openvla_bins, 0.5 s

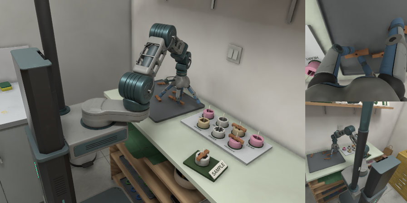R 156 -10 1437, -3 88 47, 30 -44 85, 19, tips 0 -18 158, 115 0 146, 0 20 158, -113 0 147. Base. Camera 713, 3 -88 -47

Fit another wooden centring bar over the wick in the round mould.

160 88 76 127 134 131 7 128 128 128 128 128 128 128 128 128 128 128 128 128 128 128
